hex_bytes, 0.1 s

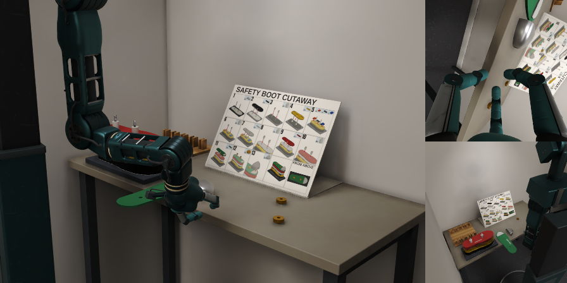R -22 564 1388, 42 56 71, 51 -80 33, 34, tips 0 -26 152, 22 13 152, -21 12 152. Base. Camera 662, 0 27 96, 100 0 0

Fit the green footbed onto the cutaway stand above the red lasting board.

8A77B883972E964709C56800800800800800800800800800800800800
